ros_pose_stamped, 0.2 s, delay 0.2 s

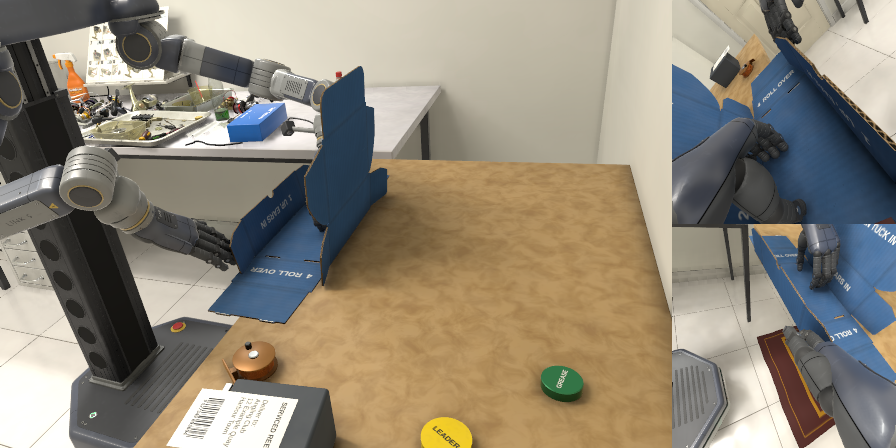R 392 -215 803, -39 10 -92, 68 70 -21, 29, tips 56 104 74, 27 143 97, 4 154 102, -17 145 98, -40 122 85. L 582 39 777, 13 -1 -99, -5 100 -2, 62, tips 14 -6 124, 21 -84 125, 4 -83 125, -13 -86 122, -28 -88 109. Base. Camera 990 -797 1246, -38 80 -46, 92 37 -12
right_pose: {position: {x: 0.3917, y: -0.2151, z: 0.8034}, orientation: {x: -0.385, y: -0.900, z: 0.033, w: 0.202}}
right_gripper: {position: 0.0293}
right_thumb: {thumb_x: 0.0555, thumb_y: 0.1040, thumb_z: 0.0743}
right_index: {index_x: 0.0266, index_y: 0.1429, index_z: 0.0968}
right_middle: {middle_x: 0.0042, middle_y: 0.1536, middle_z: 0.1022}
right_ring: {ring_x: -0.0172, ring_y: 0.1446, ring_z: 0.0979}
right_little: {little_x: -0.0396, little_y: 0.1225, little_z: 0.0852}
left_pose: {position: {x: 0.5815, y: 0.0392, z: 0.7774}, orientation: {x: -0.024, y: 0.998, z: -0.007, w: 0.064}}
left_gripper: {position: 0.0619}
left_thumb: {thumb_x: 0.0143, thumb_y: -0.0065, thumb_z: 0.1239}
left_index: {index_x: 0.0212, index_y: -0.0842, index_z: 0.1251}
left_middle: {middle_x: 0.0040, middle_y: -0.0825, middle_z: 0.1249}
left_ring: {ring_x: -0.0127, ring_y: -0.0857, ring_z: 0.1218}
left_little: {little_x: -0.0277, little_y: -0.0878, little_z: 0.1093}
base: {forward: 0.0000, left: 0.0000, turn_left: 0.000}

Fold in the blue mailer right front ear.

right_pose: {position: {x: 0.4323, y: -0.1802, z: 0.8258}, orientation: {x: -0.448, y: -0.816, z: -0.021, w: 0.364}}
right_gripper: {position: 0.0283}
right_thumb: {thumb_x: 0.0556, thumb_y: 0.1044, thumb_z: 0.0747}
right_middle: {middle_x: 0.0048, middle_y: 0.1505, middle_z: 0.1056}
right_ring: {ring_x: -0.0180, ring_y: 0.1443, ring_z: 0.0979}
left_pose: {position: {x: 0.5812, y: 0.0406, z: 0.7619}, orientation: {x: -0.022, y: 0.998, z: -0.016, w: 0.060}}
left_gripper: {position: 0.0481}
left_thumb: {thumb_x: 0.0152, thumb_y: -0.0102, thumb_z: 0.1246}
left_index: {index_x: 0.0212, index_y: -0.0832, index_z: 0.1251}
left_middle: {middle_x: 0.0040, middle_y: -0.0836, middle_z: 0.1249}
left_ring: {ring_x: -0.0127, ring_y: -0.0858, ring_z: 0.1219}
left_little: {little_x: -0.0276, little_y: -0.0878, little_z: 0.1093}
base: {forward: 0.0000, left: 0.0001, turn_left: 0.000}
